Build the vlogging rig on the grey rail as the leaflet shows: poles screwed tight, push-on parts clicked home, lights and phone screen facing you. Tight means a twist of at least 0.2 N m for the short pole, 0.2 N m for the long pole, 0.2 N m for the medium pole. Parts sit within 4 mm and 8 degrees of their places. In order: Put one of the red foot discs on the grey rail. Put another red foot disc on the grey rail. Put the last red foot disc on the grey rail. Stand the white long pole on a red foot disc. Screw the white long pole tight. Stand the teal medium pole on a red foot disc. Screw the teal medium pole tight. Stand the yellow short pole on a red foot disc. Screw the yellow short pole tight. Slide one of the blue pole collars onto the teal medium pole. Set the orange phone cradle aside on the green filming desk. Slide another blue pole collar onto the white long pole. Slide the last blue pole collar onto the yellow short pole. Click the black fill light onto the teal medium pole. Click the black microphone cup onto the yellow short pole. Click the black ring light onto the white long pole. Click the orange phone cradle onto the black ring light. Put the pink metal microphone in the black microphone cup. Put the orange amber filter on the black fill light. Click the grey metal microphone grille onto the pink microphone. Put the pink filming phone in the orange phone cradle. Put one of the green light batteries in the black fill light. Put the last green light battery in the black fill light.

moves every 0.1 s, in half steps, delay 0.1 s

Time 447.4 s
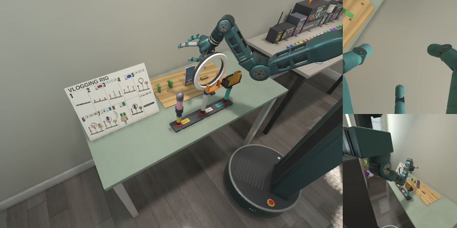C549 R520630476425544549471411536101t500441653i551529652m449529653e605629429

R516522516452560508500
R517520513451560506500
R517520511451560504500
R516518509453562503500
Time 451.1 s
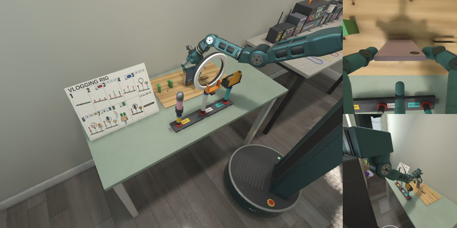C549 R533679493494599513600507498080t500451653i542524653m459524653e605621444

Rt500502499i496498499m502499499
Rt500507498i489493498m506496498
Rt500514497i482490496m511494496
Rt500515497i481489496m512493496
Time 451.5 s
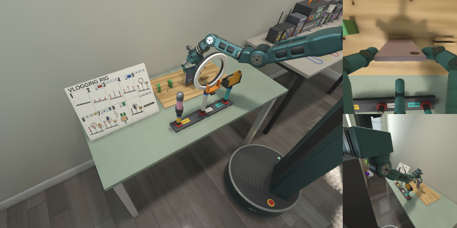C549 R533679493494599513600507498073t500452652i542524652m466519651e605621444

R500496500t500517497i480488495m511494497
R500484500i480489496m506497499
R501468502
R500460500
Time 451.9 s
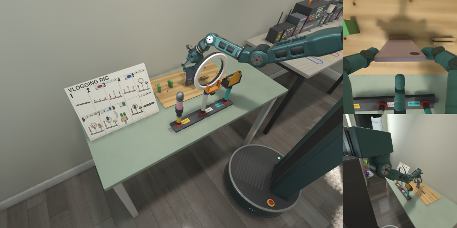C549 R533676493494599513600506498063t500453652i541524652m479512648e606621444

R498456501
R498446501
R499434503500498500500
R499426503
